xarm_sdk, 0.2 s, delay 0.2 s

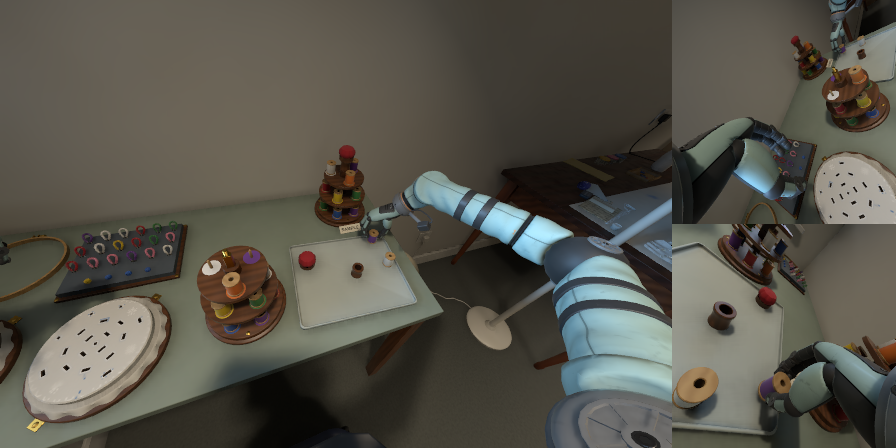R 578 -320 43, 0 -1 -100, 50 87 0, 20, tips 13 24 104, 20 56 105, 6 55 105. L 466 294 272, 0 -1 -100, -82 57 0, 39, tips 12 -13 104, 20 -65 105, 5 -65 105. Base. Head -20 31. Camera 212 -31 519, 64 -29 -71, -33 -94 9
right.set_servo_cartesian([577.6, -320.0, 42.7, -179.8, 0.2, 150.0])
right.set_gripper_position(208)
right.move_thumb(13.0, 23.6, 104.1)
right.move_index(20.0, 56.4, 105.1)
right.move_middle(5.7, 55.4, 104.9)
left.set_servo_cartesian([466.0, 293.7, 272.0, -179.8, -0.4, -124.8])
left.set_gripper_position(410)
left.move_thumb(12.4, -13.5, 104.2)
left.move_index(20.1, -65.0, 105.4)
left.move_middle(5.4, -64.9, 105.2)
base.move(0.0, 0.0, 0.0)
head.move(-19.8, 31.3)

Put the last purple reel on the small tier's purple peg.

right.set_servo_cartesian([561.7, -241.7, 83.3, -179.8, 0.2, 150.1])
right.set_gripper_position(52)
right.move_thumb(14.6, 38.5, 99.5)
right.move_index(18.9, 49.1, 103.2)
right.move_middle(5.4, 47.7, 102.2)
left.set_servo_cartesian([465.9, 294.1, 272.0, -179.8, -0.4, -124.8])
left.set_gripper_position(416)
left.move_thumb(12.5, -13.5, 104.2)
left.move_index(20.1, -65.6, 105.4)
left.move_middle(5.4, -64.6, 105.1)
base.move(0.0, -0.1, 0.0)
